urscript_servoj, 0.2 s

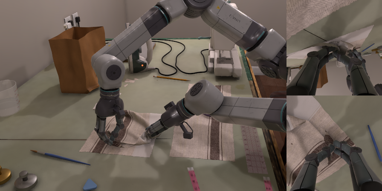R joints -12 142 0 81 -34 55 171, 701 -455 25, 13 1 -99, 99 4 13, 0, tips 0 -7 146, 12 5 147, -12 6 147. L joints 126 -18 -109 83 57 -39 -37, 582 -398 31, 41 -63 -67, 91 35 22, 0, tips 0 5 147, 12 -4 147, -12 -5 148. Torso joints 65. Camera 1016 283 564, -47 -76 -44, -83 55 -6
servoj([-0.2037, 2.4772, 0.0075, 1.4173, -0.5870, 0.9539, 2.9838]) # right
rq_move(255) # right
set_thumb([0.000, -0.007, 0.146]) # right
set_index([0.012, 0.005, 0.147]) # right
set_middle([-0.012, 0.006, 0.147]) # right
servoj([2.2026, -0.3121, -1.9070, 1.4565, 0.9873, -0.6791, -0.6442]) # left
rq_move(255) # left
set_thumb([0.000, 0.005, 0.147]) # left
set_index([0.012, -0.004, 0.147]) # left
set_middle([-0.012, -0.005, 0.148]) # left
set_torso([0.065])

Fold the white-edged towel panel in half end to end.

servoj([-0.2124, 2.4825, 0.0107, 1.4071, -0.5835, 0.9586, 2.9824]) # right
set_thumb([0.000, 0.008, 0.139]) # right
set_index([0.012, -0.007, 0.142]) # right
set_middle([-0.012, -0.005, 0.142]) # right
servoj([2.2029, -0.3093, -1.9070, 1.4594, 0.9863, -0.6790, -0.6441]) # left
set_thumb([0.000, -0.008, 0.141]) # left
set_index([0.012, 0.006, 0.143]) # left
set_middle([-0.012, 0.006, 0.143]) # left
